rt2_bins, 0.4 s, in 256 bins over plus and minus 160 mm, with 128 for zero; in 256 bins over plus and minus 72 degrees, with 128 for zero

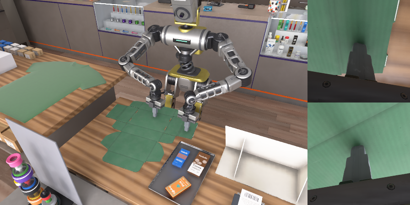R 418 -39 16, 8 -2 -100, 15 99 -1, 0. L 451 188 16, 9 -2 -100, 14 99 -1, 0. Base. Camera 1355 516 892, -70 -42 -58, -48 87 -4

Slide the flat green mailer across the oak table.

0 122 140 130 128 128 124 255 130 139 130 128 128 124 255 128 128 128
